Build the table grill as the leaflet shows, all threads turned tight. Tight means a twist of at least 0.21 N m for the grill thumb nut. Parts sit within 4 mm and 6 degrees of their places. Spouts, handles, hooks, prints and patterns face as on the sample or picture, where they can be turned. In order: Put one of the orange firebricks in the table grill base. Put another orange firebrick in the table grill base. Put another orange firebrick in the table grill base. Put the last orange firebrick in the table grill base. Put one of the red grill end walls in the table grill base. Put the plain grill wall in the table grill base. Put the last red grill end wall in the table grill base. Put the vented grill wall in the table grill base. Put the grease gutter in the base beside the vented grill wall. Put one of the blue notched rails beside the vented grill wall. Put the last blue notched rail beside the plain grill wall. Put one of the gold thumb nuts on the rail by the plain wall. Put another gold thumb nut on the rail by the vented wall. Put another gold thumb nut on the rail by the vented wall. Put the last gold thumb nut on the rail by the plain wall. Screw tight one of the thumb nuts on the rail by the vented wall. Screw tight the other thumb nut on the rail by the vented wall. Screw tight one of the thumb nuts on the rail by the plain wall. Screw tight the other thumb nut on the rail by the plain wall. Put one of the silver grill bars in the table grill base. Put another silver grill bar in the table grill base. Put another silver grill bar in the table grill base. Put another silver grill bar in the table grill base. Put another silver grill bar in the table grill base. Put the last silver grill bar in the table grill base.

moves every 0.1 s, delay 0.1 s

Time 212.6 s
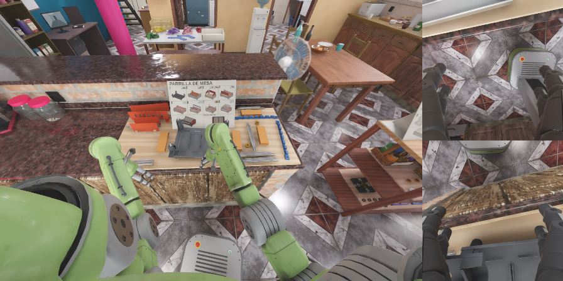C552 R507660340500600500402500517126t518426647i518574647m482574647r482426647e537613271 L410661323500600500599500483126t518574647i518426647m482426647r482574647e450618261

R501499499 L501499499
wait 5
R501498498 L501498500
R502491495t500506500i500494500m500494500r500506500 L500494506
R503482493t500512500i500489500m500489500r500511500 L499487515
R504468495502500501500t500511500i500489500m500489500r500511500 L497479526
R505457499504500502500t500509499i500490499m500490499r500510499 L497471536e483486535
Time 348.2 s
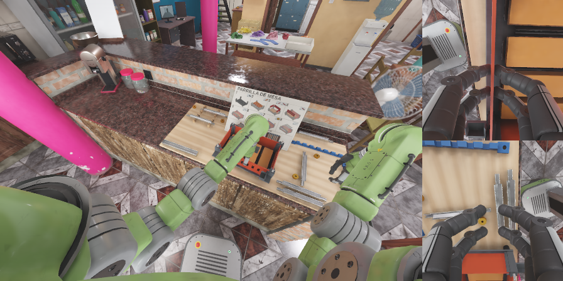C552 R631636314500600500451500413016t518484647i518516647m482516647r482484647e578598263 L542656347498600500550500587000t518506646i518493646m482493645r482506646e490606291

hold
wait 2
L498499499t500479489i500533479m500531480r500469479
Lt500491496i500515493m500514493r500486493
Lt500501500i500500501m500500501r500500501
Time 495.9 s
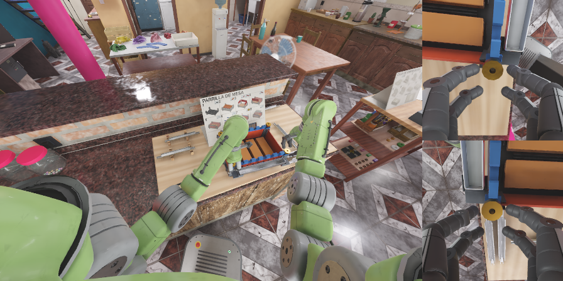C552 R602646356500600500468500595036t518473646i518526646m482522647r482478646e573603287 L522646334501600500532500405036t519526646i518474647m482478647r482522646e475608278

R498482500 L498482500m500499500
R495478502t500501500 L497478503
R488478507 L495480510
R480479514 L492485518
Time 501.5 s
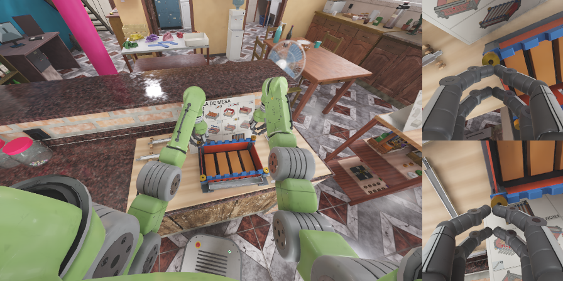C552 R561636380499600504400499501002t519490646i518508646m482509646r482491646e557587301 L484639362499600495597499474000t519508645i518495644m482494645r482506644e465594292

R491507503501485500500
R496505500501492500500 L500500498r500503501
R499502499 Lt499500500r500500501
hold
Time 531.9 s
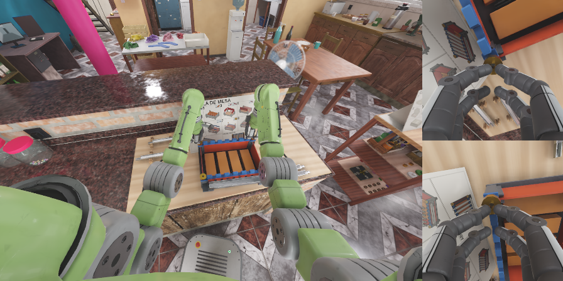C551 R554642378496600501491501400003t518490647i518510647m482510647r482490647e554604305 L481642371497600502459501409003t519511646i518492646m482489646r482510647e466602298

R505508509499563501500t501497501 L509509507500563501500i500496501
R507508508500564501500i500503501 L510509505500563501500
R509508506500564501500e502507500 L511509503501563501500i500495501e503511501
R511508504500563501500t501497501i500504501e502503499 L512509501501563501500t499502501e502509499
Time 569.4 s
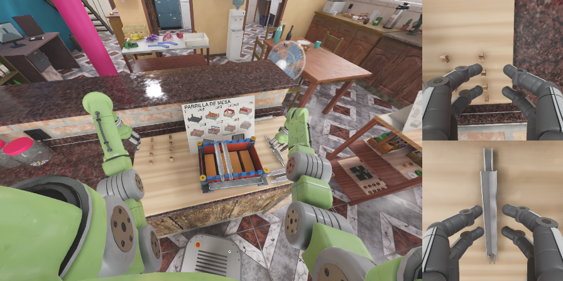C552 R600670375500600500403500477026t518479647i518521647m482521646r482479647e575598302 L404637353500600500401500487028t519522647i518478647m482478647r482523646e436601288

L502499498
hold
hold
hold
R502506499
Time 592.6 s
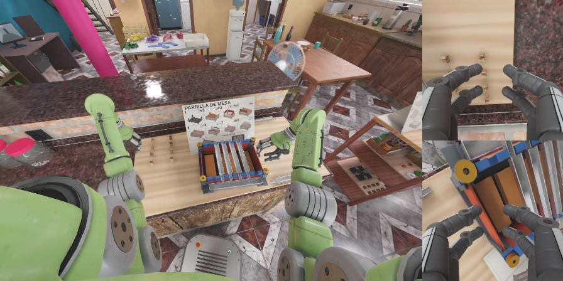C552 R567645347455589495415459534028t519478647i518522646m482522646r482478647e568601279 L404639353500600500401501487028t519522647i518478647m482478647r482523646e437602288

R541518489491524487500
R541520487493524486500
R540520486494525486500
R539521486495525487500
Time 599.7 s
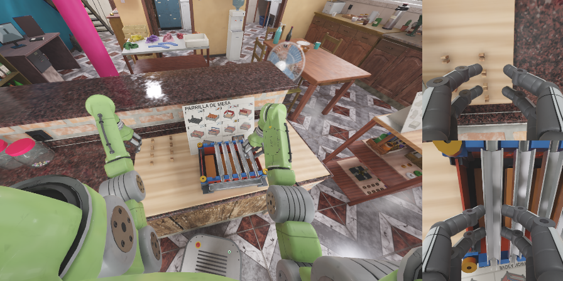C552 R551648351487599496402487487017t519484646i518518646m482517646r482484646e555603278 L404639353500600500401500487028t519522647i518478647m482478647r482523646e437603288

R501500498501500500500
hold
hold
hold
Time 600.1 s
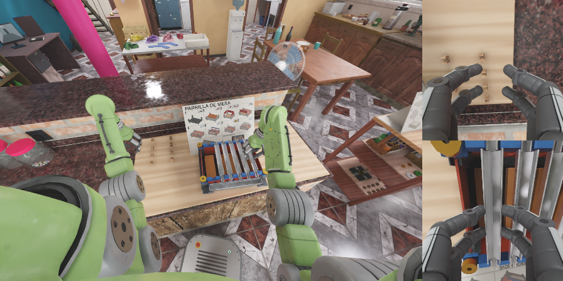C552 R551649351487599498402487487017t519484646i518518646m482517646r482484646e555605277 L404639353500600500401500487028t519522647i518478647m482478647r482523646e437603288

Rt500519491i500471485m500471485r500528485
Rt500507497i500489496m500489496r500510496
Rt500499500i500501500m500501500r500499500
Rt500499500i500501500m500501500
Rt500499500i500501500m500501500r500499500
Rt500499500i500501500m500501500r500499500
Rt500499500i500501500m500501500
hold
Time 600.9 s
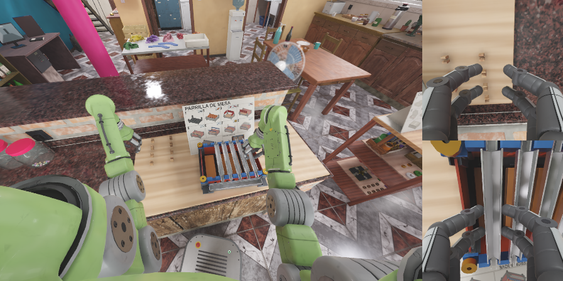C552 R551649351487599498402487487023t519481646i518520646m482520646r482481646e555604277 L404639353500600500401500487028t519522647i518478647m482478647r482523646e437603288

R501499499
R502493499
R503486499
R504479499t500499500r500498500
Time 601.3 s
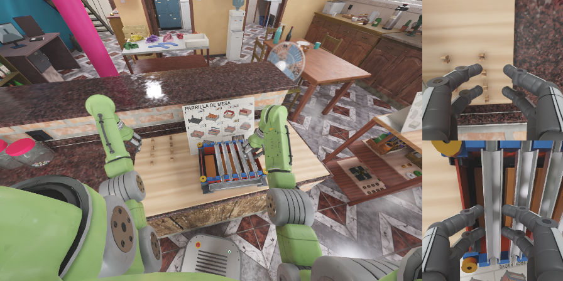C552 R551648351487599498402487487024t519481646i518521646m482521646r482481646e555604277 L404639353500600500401500487028t519522647i518478647m482478647r482523646e437603288

R506475499t500498500m500501500
R513473498i500501500r500498500
R520473498
R521480499t500499500r500499500
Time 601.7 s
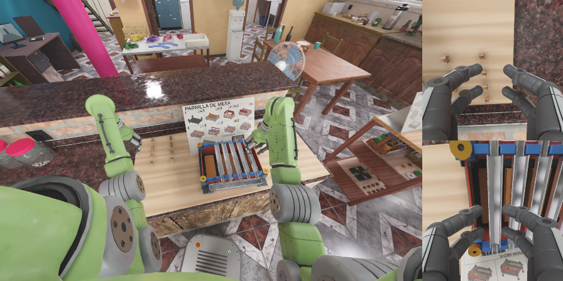C552 R554638351487599498402487487026t519479646i518521646m482521646r482479646e556597278 L404639353500600500401500487028t519522647i518478647m482478647r482523646e437603288

R518489500
R510498500
R505502499
R501502499
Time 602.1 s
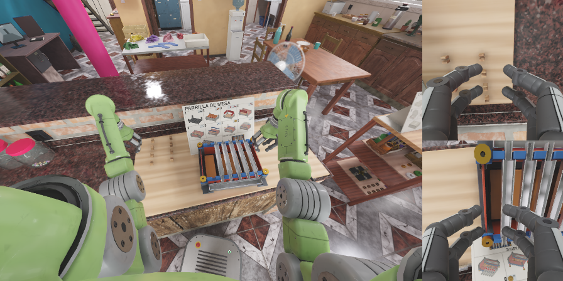C552 R561633351487599498402487487028t519478646i518522646m482522646r482478646e558593279 L404639353500600500401500487028t519522647i518478647m482478647r482523646e437603288

hold
R500500498
hold
hold
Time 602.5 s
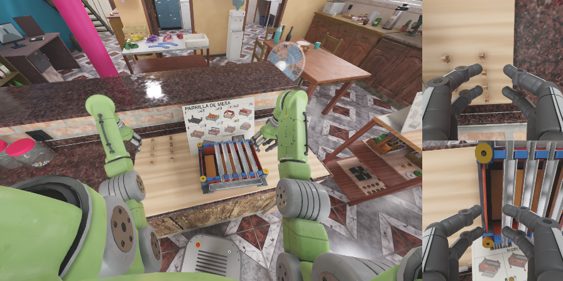C552 R561634351487599498402487487028t519478646i518522646m482522646r482478646e558593279 L404639353500600500401500487028t519522647i518478647m482478647r482523646e437603288

B499497504
B498493510
B496488518
B495482526
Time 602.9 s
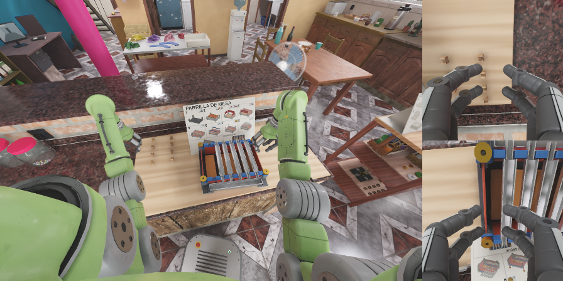C552 R562634351487599498402487487028t519478646i518522646m482522646r482478646e559593278 L404640353501600500401501487028t519522647i518478647m482478647r482523646e438603287

B493477533
B492472540
B490468547
B490463554
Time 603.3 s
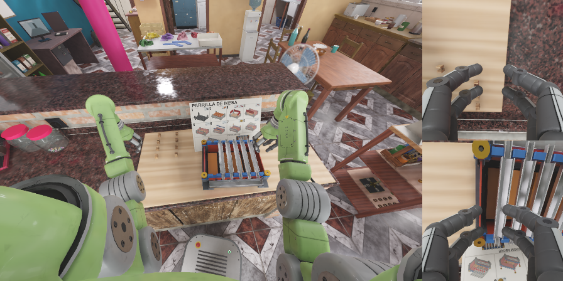C552 R562634351487599498402487487028t519478646i518522646m482522646r482478646e559593278 L405640353501600500401501487028t519522647i518478647m482478647r482523646e438603287

B489459560
B488456565
B487452570
B487449574
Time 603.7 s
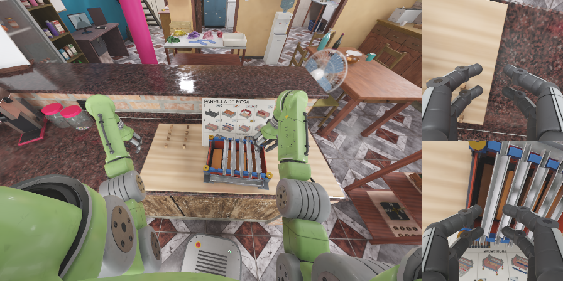C552 R562634351487599498402487487028t519478646i518522646m482522646r482478646e559593279 L405640353501600500401501487028t519522647i518478647m482478647r482523646e438603288

B487446578
B486444581
B485442584
B485441586
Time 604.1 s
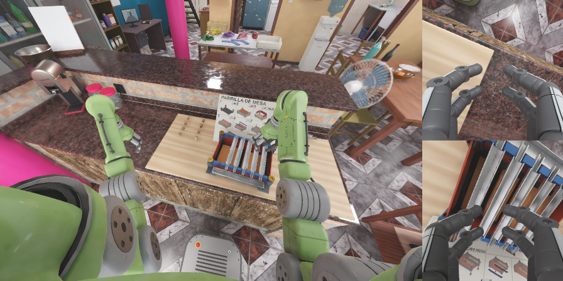C552 R562634352487599498402487487028t519478646i518522646m482522646r482478646e559593279 L405639353501600500401501487028t519522647i518478647m482478647r482523646e437603288

B486441587
B486440587
B485440587
B485441586
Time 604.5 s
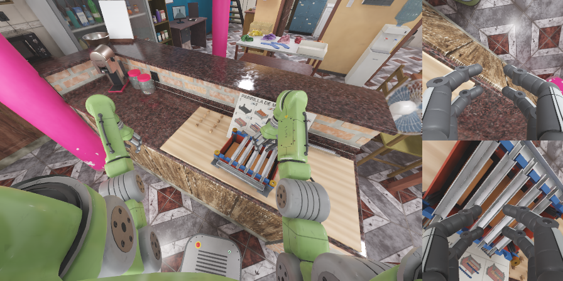C551 R561634352487599498402487487028t519478646i518522646m482522646r482478646e559593280 L404639353501600500401501487028t519522647i518478647m482478647r482523646e437603289

B485442584
B486444582
B486446579
B487448575
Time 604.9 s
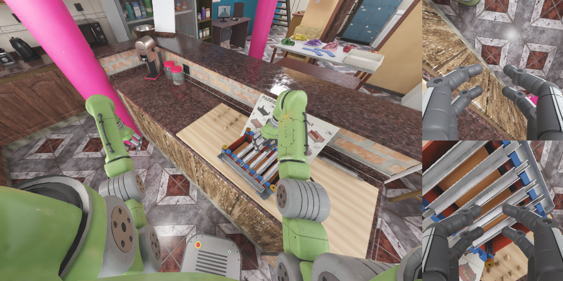C551 R561634352487599498402487487028t519478646i518522646m482522646r482478646e559593280 L404639353501600500401501487028t519522647i518478647m482478647r482523646e437603289

B487451570
B488455566
B489459561
B490463555
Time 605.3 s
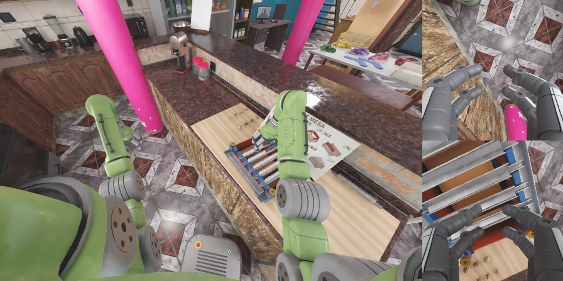C551 R561634352487599498402487487028t519478646i518522646m482522646r482478646e558593280 L404639353500600500401500487028t519522647i518478647m482478647r482523646e436603289

B491467548
B492472542
B493476535
B494481528
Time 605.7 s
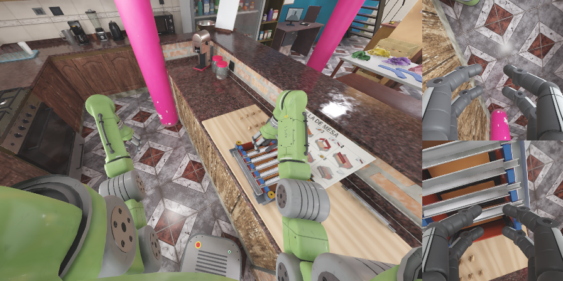C551 R561634352487599498402487487028t519478646i518522646m482522646r482478646e558593280 L404639353500600500401500487028t519522647i518478647m482478647r482523646e436603289

B495487519
B497492512
hold
hold
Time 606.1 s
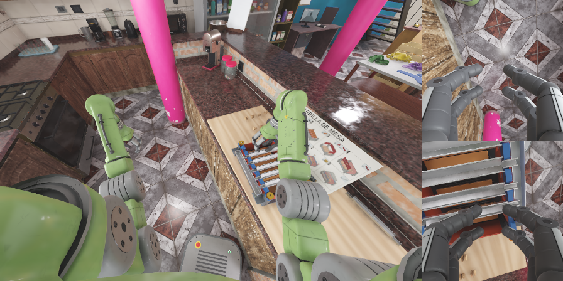C551 R561634352487599498402487487028t519478646i518522646m482522646r482478646e558593280 L404639353500600500401500487028t519522647i518478647m482478647r482523646e436603289

hold
hold
hold
hold
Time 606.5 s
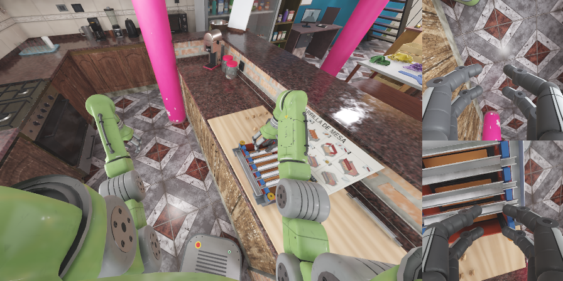C552 R561634351487599498402487487028t519478646i518522646m482522646r482478646e559593279 L404640353501600500401501487028t519522647i518478647m482478647r482523646e437603288

hold
hold
hold
hold
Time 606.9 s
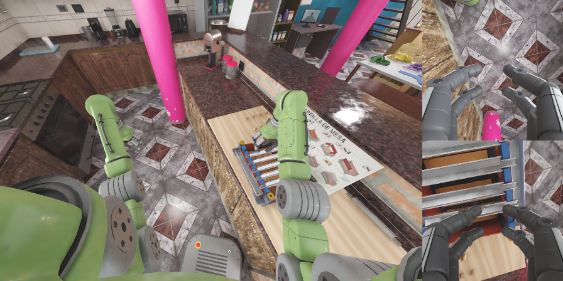C552 R561634351487599498402487487028t519478646i518522646m482522646r482478646e558593279 L404639353500600500401500487028t519522647i518478647m482478647r482523646e437603288

hold
R509499497t500499500
R520498494501499499500t500503500i500495499m500495499r500505499
R534497491503499498500t500501500i500499500m500500501r500501500
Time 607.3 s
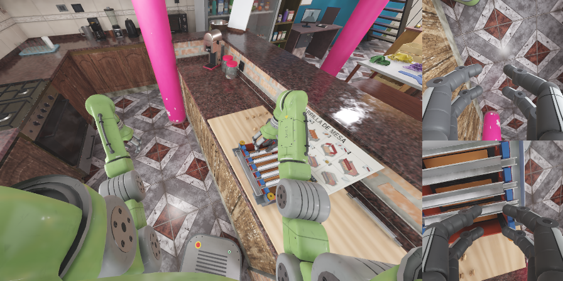C552 R562634351487599498402487487028t519478646i518522646m482522646r482478646e559593279 L404640353500600500401501487028t519522647i518478647m482478647r482523646e437603288

R544497489504499498500t500503499i500494498m500495498r500506498e513505491
R551496488507499496500t500499501i500502501m500502501r500498501
R553496486509498494500t500499501
R552496482510498493500m500503501
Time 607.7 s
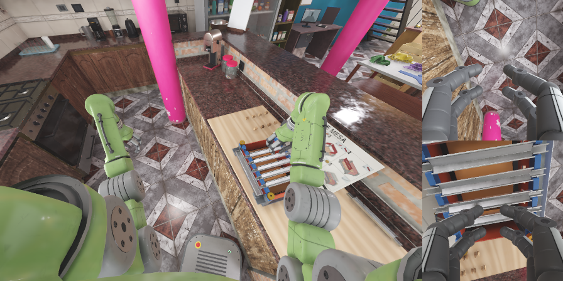C552 R579632348490599504402491484022t519480646i518518645m482518646r482482646e564594275 L404639353501600500401501487028t519522647i518478647m482478647r482523646e437603288

R550497478509498492500
R547496472507498492500
R544497467505498493500
R542498463503498493500
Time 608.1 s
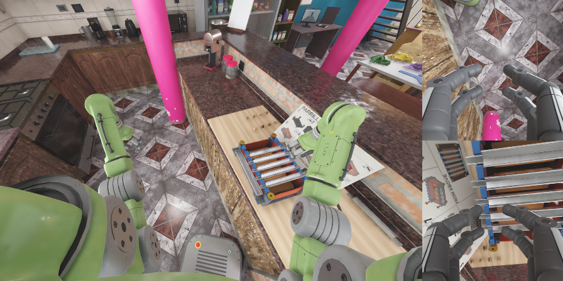C552 R600631340500599517402503481026t519479647i518521647m482521647r482479647e567599266 L404639353500600500401501487028t519522647i518478647m482478647r482523646e437602288

R539499461501498493500
R538499460499498494500
R536499459498498494500
R535500458498498494500
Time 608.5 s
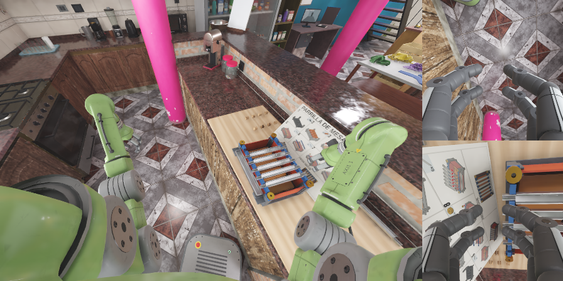C552 R618630324508598520403513478026t519479647i518521647m482521647r482479647e569604258 L404639353500600500401500487028t519522647i518478647m482478647r482523646e437602288

R536501457497498495500
R537504459497498496500
R538507461497498496500
R540511465496498497500
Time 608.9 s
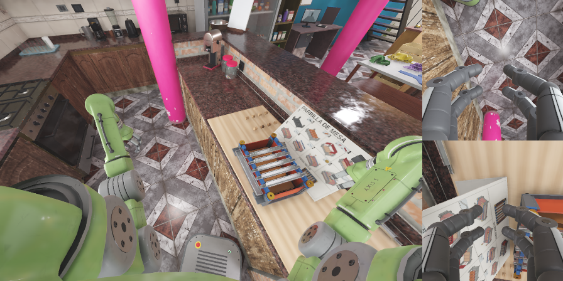C552 R633631307515597518405519474026t519479647i518521647m482521647r482479647e571605252 L404639353500600500401501487028t519522647i518478647m482478647r482523646e437602288

R542516468495498499500
R543521473495498500500
R543526478496498501500
R543530484496498503500
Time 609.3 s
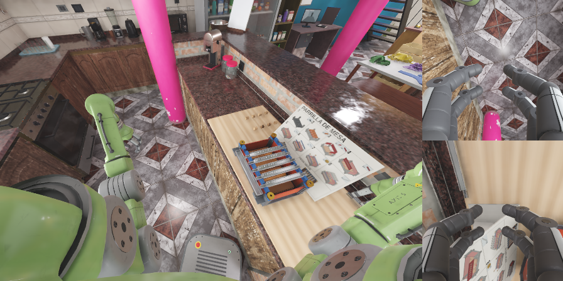C552 R650637294516598513406519470026t519479647i518521647m482521647r482479647e579606251 L404639353501600500401501487028t519522647i518478647m482478647r482523646e437603289

R542534489495497504500
R541536493495497505500
R539538495496498505500
R538538496496498505500
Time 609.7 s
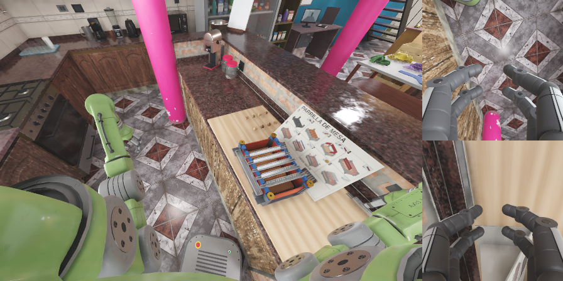C552 R666649288510599507407511466026t519479647i518521647m482521647r482479647e593606254 L404639353500600500401500487028t519522647i518478647m482478647r482523646e436603289

R537538497496498504500
R532533498497498503500
R524527498
R514518499500499500500
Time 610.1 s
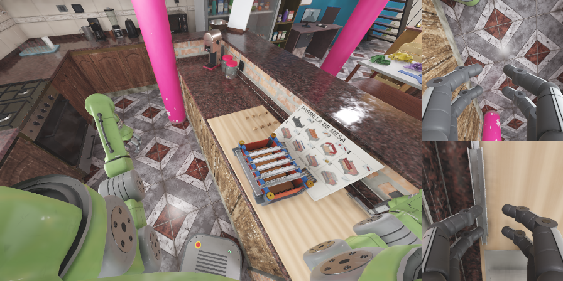C552 R681665286501600501407501462026t519479647i518521647m482521647r482479647e610603258 L404639353500600500401500487028t519522647i518478647m482478647r482523646e436603288

R505509500
R501502501
hold
R499499500
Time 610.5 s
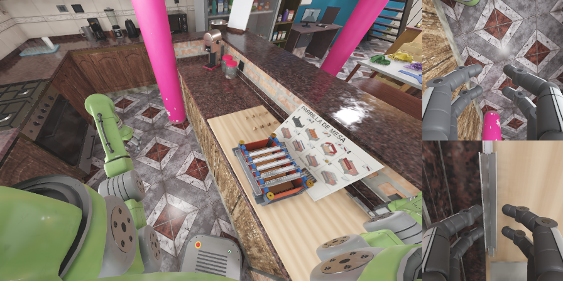C552 R687672286499600500408499461026t519479647i518521647m482521647r482479647e615601259 L404639353500600500401500487028t519522647i518478647m482478647r482523646e436603288

hold
hold
hold
R498499500
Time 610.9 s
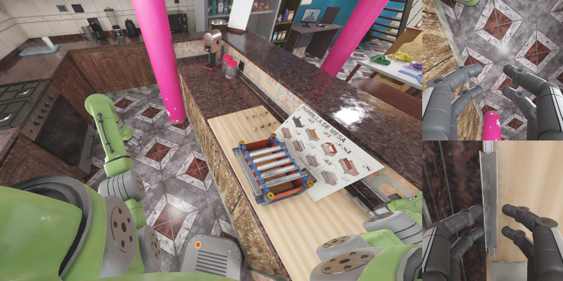C552 R687672286500600500408500461026t519479647i518521647m482521647r482479647e615602259 L404639353500600500401500487028t519522647i518478647m482478647r482523646e436603288

hold
hold
hold
R501504498
R503510497
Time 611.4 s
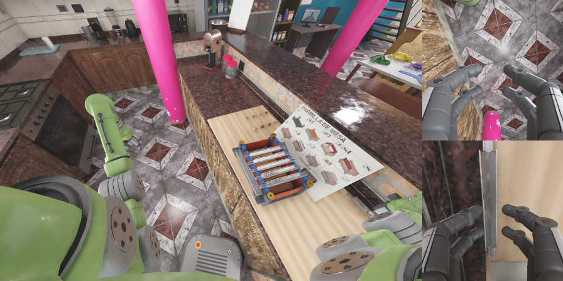C552 R687672286500600500408500461026t519479647i518521647m482521647r482479647e615602259 L404639353500600500401500487028t519522647i518478647m482478647r482523646e436603288

R502514498
R501514499
R499508499
hold
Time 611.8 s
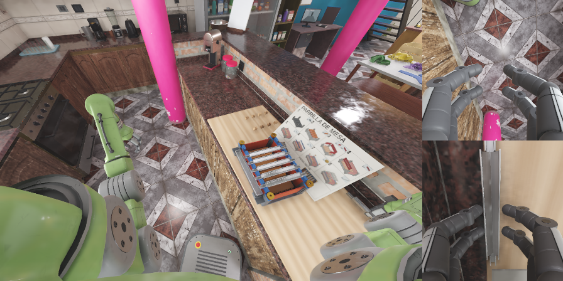C552 R688677286500600500408500461026t519479647i518521647m482521647r482479647e616602260 L404639353500600500401500487028t519522647i518478647m482478647r482523646e436603288

hold
hold
R499499499
Rt500506500i500494500m500495500r500506500
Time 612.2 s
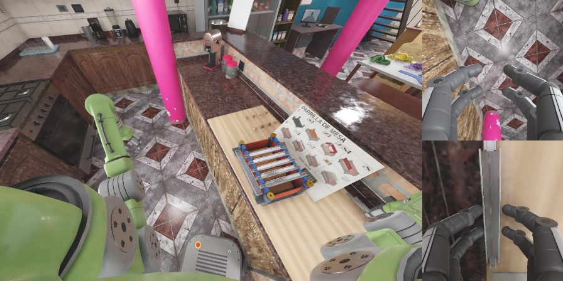C552 R688679286500600500408500461026t519479647i518521647m482521647r482479647e616603260 L404639353500600500401500487028t519522647i518478647m482478647r482523646e436603288

hold
Rt500506500i500494500m500495500r500506500
Rt500506498i500492497m500493498r500508497
Rt500516492i500476489m500477490r500523489
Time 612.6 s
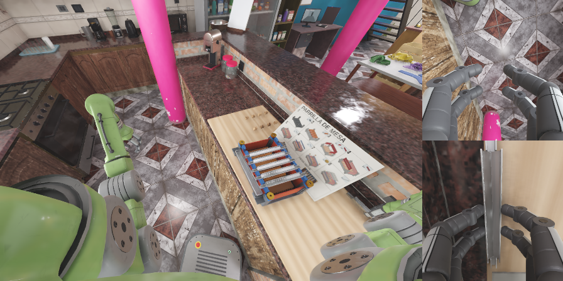C552 R688679286500600500408500461021t519482648i518519648m482519647r482482648e616603260 L404639353500600500401500487028t519522647i518478647m482478647r482523646e436603288

Rt500526486i500463479m500464480r500536479
Rt500528485i500460476m500461477r500538477
hold
hold
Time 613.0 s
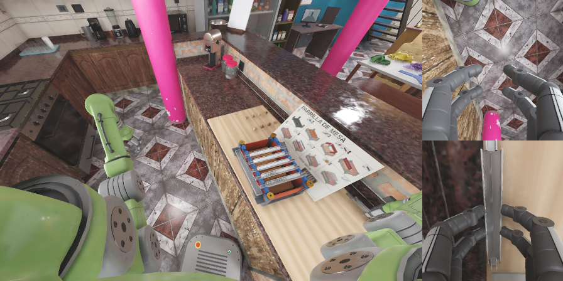C552 R688679286500600500408500461017t519484646i518518647m482517646r482484646e616603260 L404639353500600500401500487028t519522647i518478647m482478647r482523646e436602288

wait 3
R498497499
hold
R499498499
hold
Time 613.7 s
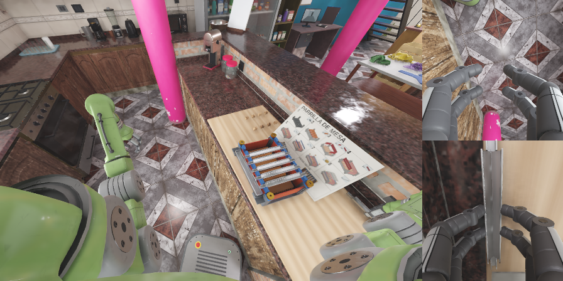C552 R688679286500600500408500461017t519484646i518518646m482517646r482484646e616603259 L404639353500600500401500487028t519522647i518478647m482478647r482523646e436603288

R499497499
R498490499
R498480499
R498468499
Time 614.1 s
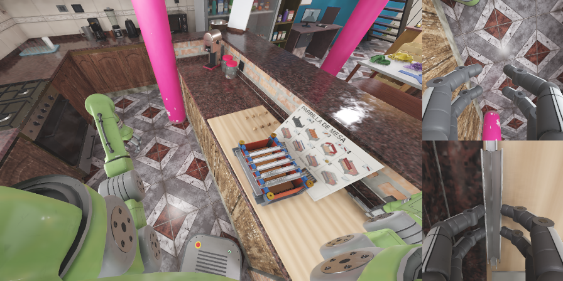C552 R688678286500600500408500461017t519484646i518518646m482517646r482484646e616603259 L404639353500600500401500487028t519522647i518478647m482478647r482523646e436603288

R497458498500499500500
R494450497500498499500
R492446495499497499500
R487445493500496499500
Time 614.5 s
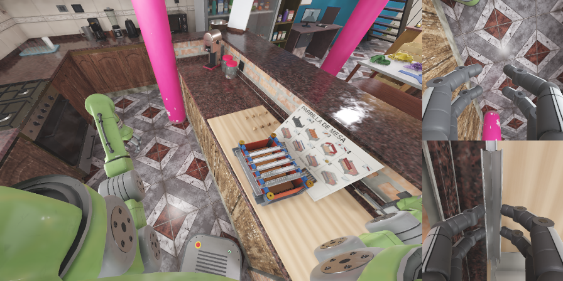C552 R687662285501600501408501460017t519484646i518518646m482517646r482484646e613599258 L404639353500600500401500487028t519522647i518478647m482478647r482523646e436603288

R483447491500495499500
R476458487500493497500
R470470485500491496500
R462487484500489495500
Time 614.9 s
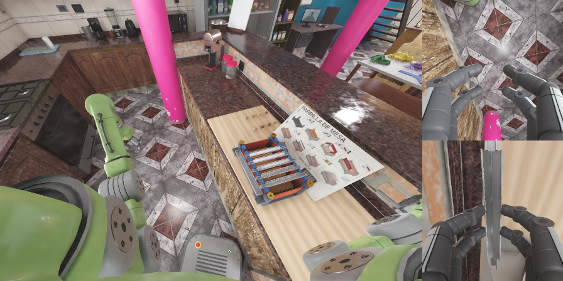C552 R682643283504600501411504455017t519484646i518518646m482517646r482484646e606593256 L404639353500600500401500487028t519522647i518478647m482478647r482523646e436603288

R457496487500488494500
R452499499500486494500
R451495513500483495500
R453492525501483496500
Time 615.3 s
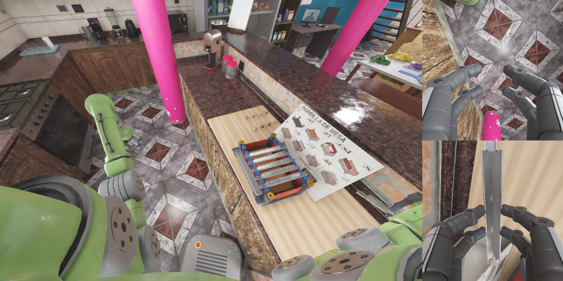C551 R664637278514599503422513439017t519484646i518518646m482517646r482484646e587600250 L404639353500600500401500487028t519522647i518478647m482478647r482523646e436603289

R457490533501484496500
R461488538501484497500
R464487540501485498500
R465488541501486498500
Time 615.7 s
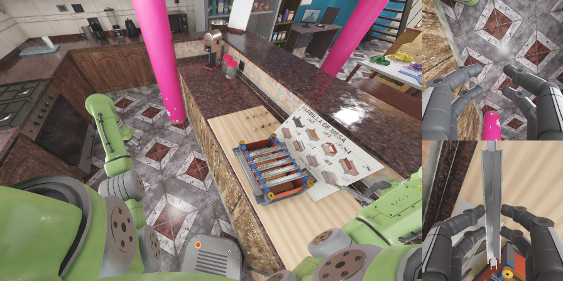C552 R647633291520598508439519423017t519484646i518518646m482517646r482484646e575604250 L404639353500600500401500487028t519522647i518478647m482478647r482523646e437603289

R465489541500486498500
R464490541499486498500
R464491541498486498500
R463494540497486499500
